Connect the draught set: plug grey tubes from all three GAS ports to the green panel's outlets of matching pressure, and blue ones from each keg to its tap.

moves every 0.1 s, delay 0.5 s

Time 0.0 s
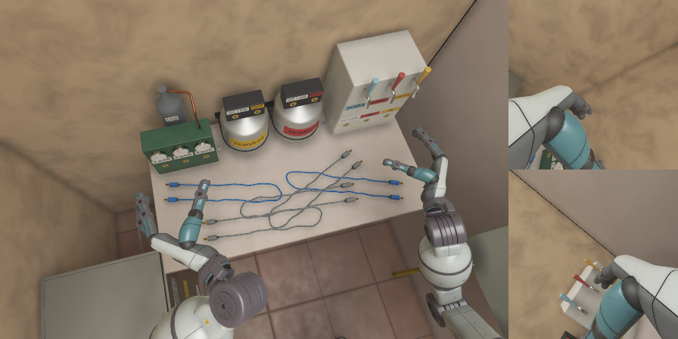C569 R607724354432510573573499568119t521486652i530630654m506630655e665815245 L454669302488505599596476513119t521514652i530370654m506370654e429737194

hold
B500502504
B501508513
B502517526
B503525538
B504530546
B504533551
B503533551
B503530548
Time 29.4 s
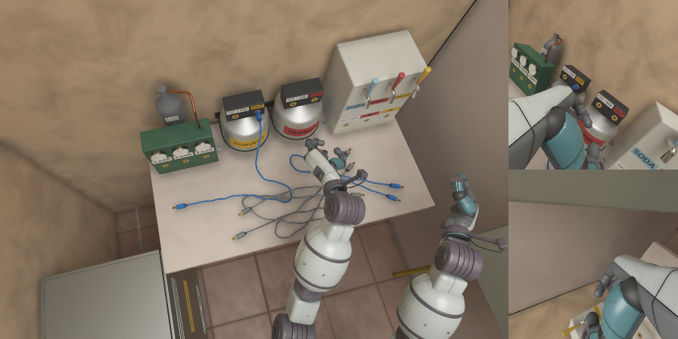C569 R641722334490475596563573526017t524532633i525585636m509554593e602788190 L557741364544551574587496451017t524468633i525416635m508446593e527786226

L523542514495503505500e506499504
L523543513493503506500e496494510
L521542514493503506500e492490514
L520543514493504506500e498492513
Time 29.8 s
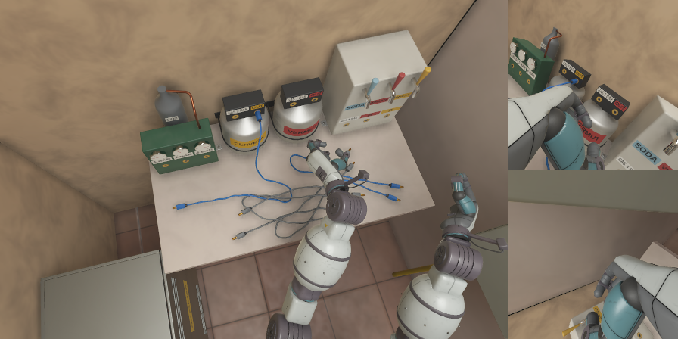C569 R641722334490475596563573526017t524532633i525585636m509554593e602788190 L560749367544552573587497450017t524468633i525416635m508446593e523786225

L520545513493504505500e507495510
L519543511494503505500e510497508
L516539510495503504500
L511534506496502503500
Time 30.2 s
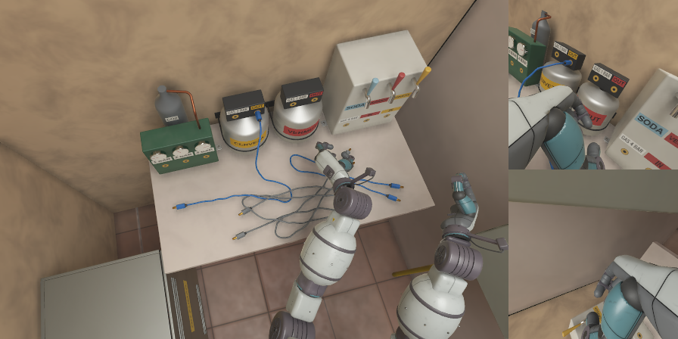C569 R642722334490475596563573526017t524532633i525585636m509554593e602788190 L570766372543560567585498447017t524468633i525416635m508446593e525785227

L505525504497501502500e497497505
L501513501e492496505
L499504500499501501500
hold
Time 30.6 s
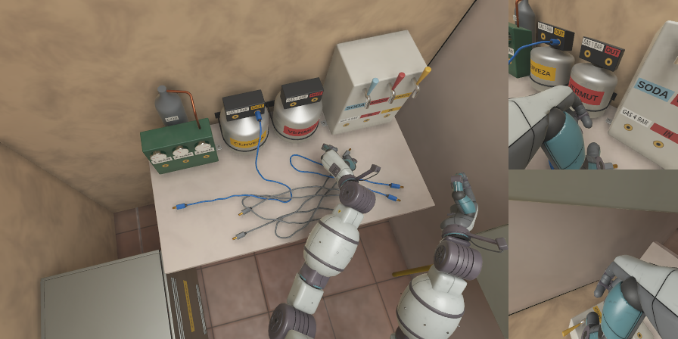C569 R641722334490475596563573526017t524532633i525585636m509554593e602788190 L578785378541569560582500443017t524468633i525416635m508446593e526783232

hold
hold
hold
L507510509500499500500t500499500i500501500e505496508
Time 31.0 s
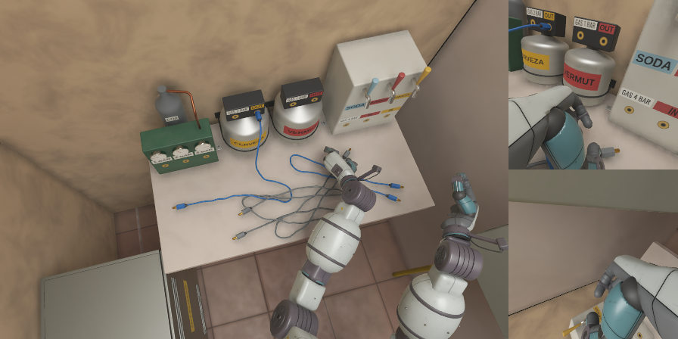C569 R641722334490475596563573526017t524532633i525585636m509554593e602788190 L581796379540573556581501442017t524468633i525416635m508446593e527782234

L515521518t500496499i500504499m500500498e506490517
L518529521500499500500t500499500i500501500m500500499e511489519
L515529519500499500500t501495499i501504499m500500498e515492514
L510525512t500501500i500499500m500500501
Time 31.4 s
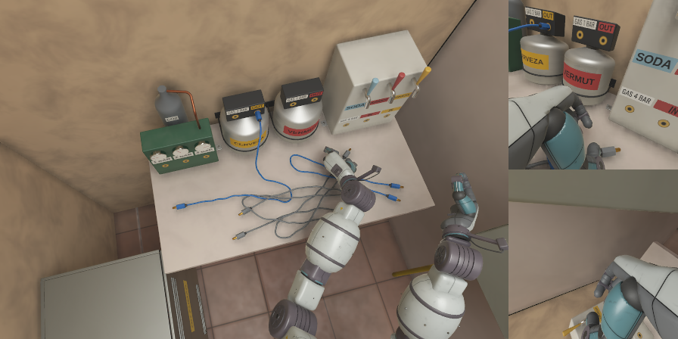C569 R641722334490475596563573526017t524532633i525585636m509554593e602788190 L581796379540573555581500441017t524468633i525416635m508446593e526781234

L504519506t500501500
L501510501
Li500499501
hold
